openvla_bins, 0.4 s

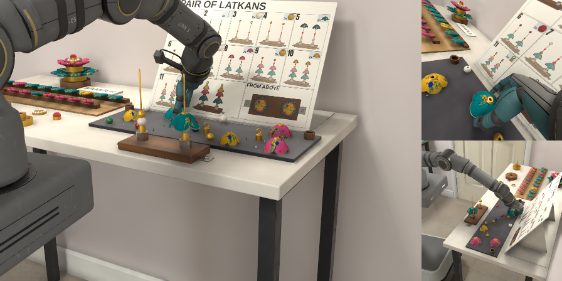R -76 -63 1243, -31 92 25, 11 -22 97, 39, tips 13 2 104, 13 69 106, 5 36 61. Camera 344, 0 -95 -31

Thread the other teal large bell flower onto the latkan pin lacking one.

128 123 127 128 128 128 113 128 128 128 128 128 128 128 128 128
